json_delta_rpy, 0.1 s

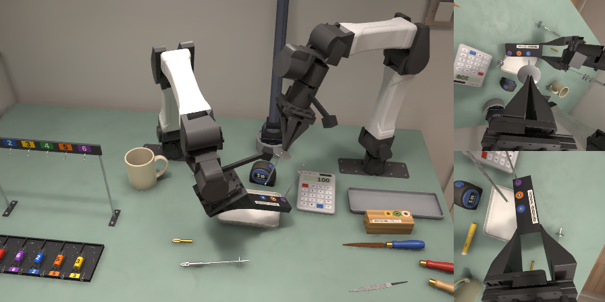R 349 -49 123, -14 36 -92, 89 45 4, 39. L 282 31 238, 26 -34 -90, 22 -89 40, 2. Camera 1100 -8 891, -76 -9 -64, -12 99 0

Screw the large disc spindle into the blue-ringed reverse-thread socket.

{"right": {"grip": 0.39}, "left": {"position": {"x": 3.6, "y": 1.8, "z": -4.8}, "rotation": {"roll": -0.5, "pitch": 0.2, "yaw": 0.7}, "grip": 0.00}}
